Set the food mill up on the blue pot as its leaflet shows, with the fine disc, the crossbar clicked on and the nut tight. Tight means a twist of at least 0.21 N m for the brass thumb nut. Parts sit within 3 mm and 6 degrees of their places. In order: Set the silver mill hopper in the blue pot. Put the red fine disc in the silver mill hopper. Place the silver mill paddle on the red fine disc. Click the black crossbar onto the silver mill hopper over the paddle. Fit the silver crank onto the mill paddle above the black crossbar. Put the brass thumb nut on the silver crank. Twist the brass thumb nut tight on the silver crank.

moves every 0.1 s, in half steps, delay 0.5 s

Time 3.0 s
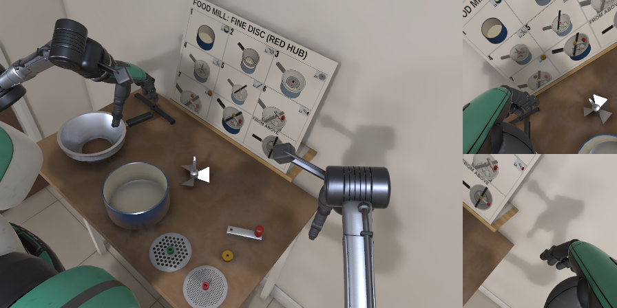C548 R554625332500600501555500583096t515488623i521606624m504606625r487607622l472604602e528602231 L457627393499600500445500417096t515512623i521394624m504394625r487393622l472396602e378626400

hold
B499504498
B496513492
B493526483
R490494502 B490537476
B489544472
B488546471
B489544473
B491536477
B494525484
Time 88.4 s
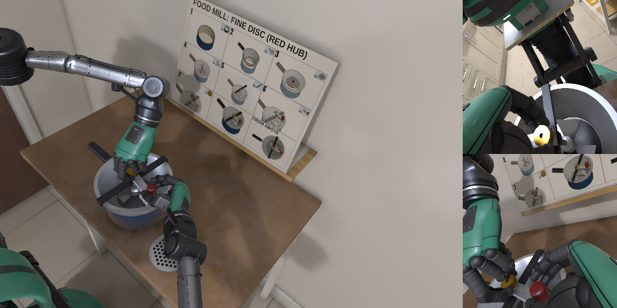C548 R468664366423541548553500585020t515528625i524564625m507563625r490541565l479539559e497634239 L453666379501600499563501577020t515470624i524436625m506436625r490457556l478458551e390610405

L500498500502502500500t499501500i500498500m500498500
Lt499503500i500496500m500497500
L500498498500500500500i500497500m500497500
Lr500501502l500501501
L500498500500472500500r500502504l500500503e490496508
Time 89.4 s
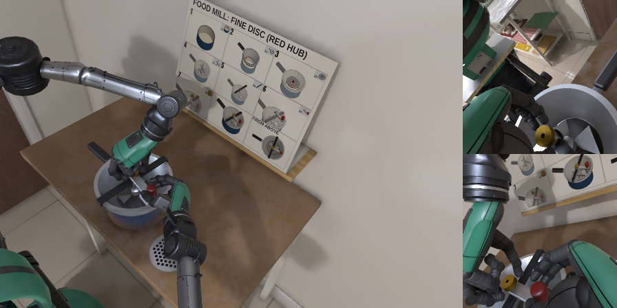C548 R467664366423541548553500585020t515529625i524564625m507563625r490541565l479539559e497634239 L453666379500600499586501550031t515476624i524431625m506430625r490458558l478459552e397609400

Ri500499500 L498498500498372500500r500500502e387478536
L498496500500370498500
L498496500500378498500
L498498498498394498500e430452502
R500500500 L500498498498408498500
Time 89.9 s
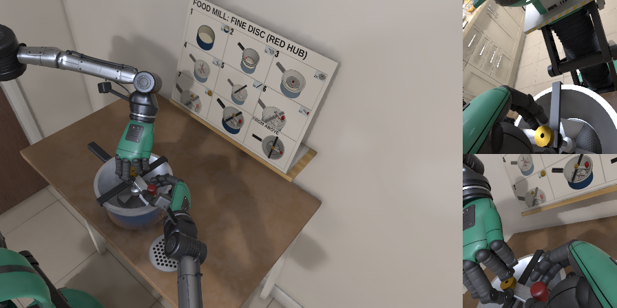C548 R468664367423541548553500585020t515529625i524564625m507563625r490541565l479539559e497634239 L453665379499600500500500600032t515477624i523430625m506430625r490460565l478461558e376609412

L500498498500418498500e481412477
L500498498500426498500
L498498498500432500500
R500500500 L498500496500436500500e511462482
L500500498500428502500e508514506
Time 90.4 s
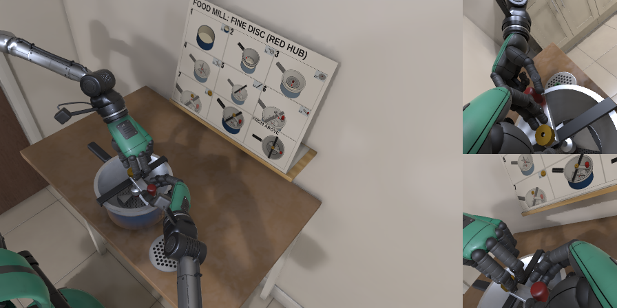C548 R468664367423541548553500585019t515529625i524563625m507563625r490541565l479539559e497634239 L453665379499600499416499554032t515477624i523430625m506430625r490460566l478461559e356597415

L502500500500414500500e522534513
L502498502500404500500
L502498500502392500500
L502498498502380500500e603480465
R502500500m500499500 L502498498502372500500
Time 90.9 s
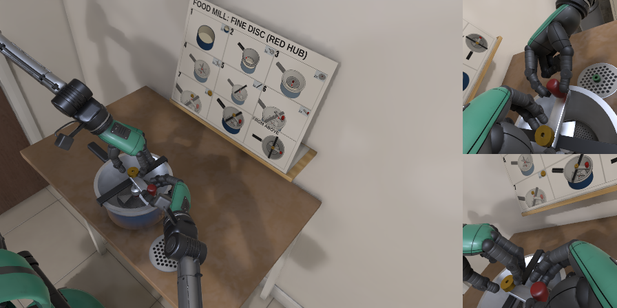C548 R468664367423541548553500585019t515529625i524563625m507563625r490541565l479539559e497634239 L452665379499600499400499496032t515477624i523430625m506430625r490460566l478461559e357584410

L502498498500370502500e616498450
L500502498500372504500
L500502498500378504500t500497500i500502500m500503500e592520453
L498504496500406504500t500495500i500504500m500505500
Rt500502500 L498504496500440504500t500495500i500504500
